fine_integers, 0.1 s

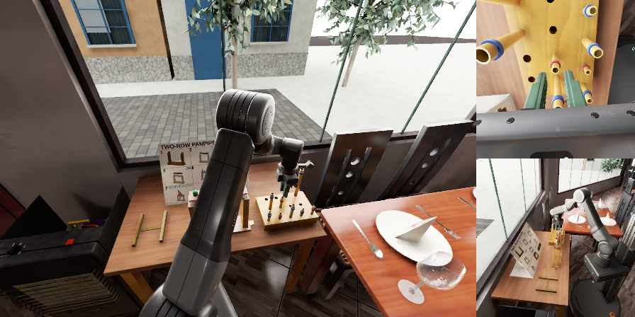R 315 -524 154, 0 0 -100, -94 35 0, 24. Base. Camera -94 -47 766, 70 -41 -59, -51 -86 0
31503,-52403,15388,-17862,25808,16,2357,0,0,0

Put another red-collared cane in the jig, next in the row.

31596,-52399,14813,-17861,25808,19,2357,5,-8,0
